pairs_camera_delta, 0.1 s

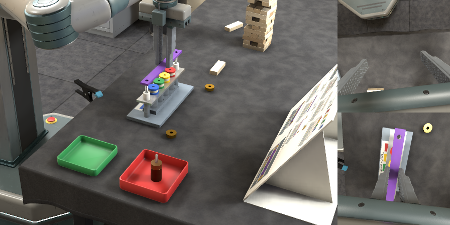R -12 -139 1527, -2 84 54, 90 24 -35, 21. L 9 -358 1830, -3 84 54, 34 -51 79, 128. Camera 843, 2 -84 -54

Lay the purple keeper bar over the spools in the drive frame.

R: position x=+0 y=+2 z=+2 rotation rx=+0.1 ry=-0.1 rz=+0.1 grip=-21 | L: position x=+0 y=+0 z=+0 rotation rx=+0.0 ry=+0.0 rz=-0.1
